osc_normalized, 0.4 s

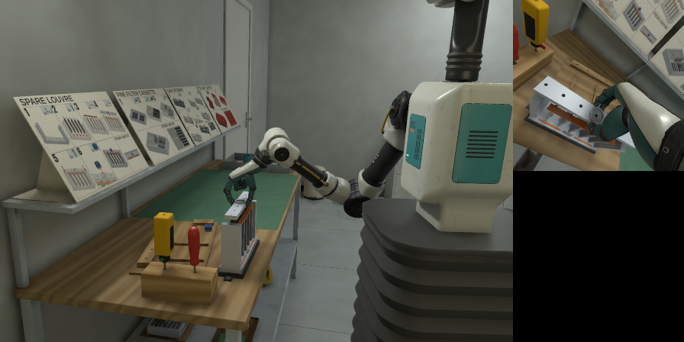R 462 -345 194, 1 1 -100, 98 -17 1, 31, tips 15 23 124, 23 69 125, 6 69 125, -10 40 59, -20 37 57. Base. Camera 401 840 580, 1 -97 -23, -100 -2 2

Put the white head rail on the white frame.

[0.002, -0.001, -0.017, 0.000, 0.000, 0.000, 0.66, 0.000, 0.000, 0.000, 0.000, 0.000, 0.000, 0.000, 0.000, 0.000, 0.000, 0.000, 0.000, 0.000, 0.000, 0.000, 0.000, 0.000, 0.000]
